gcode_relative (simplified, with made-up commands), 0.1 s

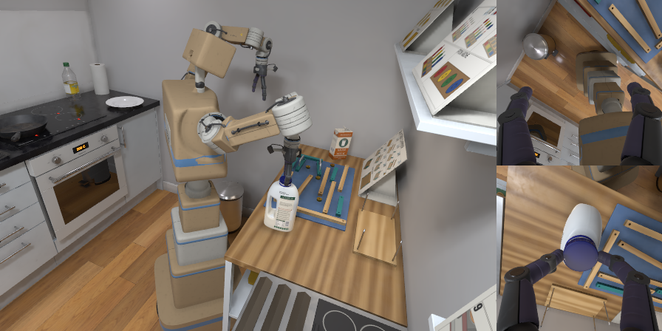R 292 -315 243, 1 0 -100, 40 92 0, 41, tips 0 -27 145, 0 30 146. L 358 197 432, 0 0 -100, 0 -100 0, 126, tips 0 75 146, 0 -74 147. Base. Camera -208 -1142 837, 32 80 -50, 94 -34 7

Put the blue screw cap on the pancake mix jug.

T1 G91 G1 X0.5 Y0.5 Z-0.1 A0.0 B-0.1 C-12.5 S26.6
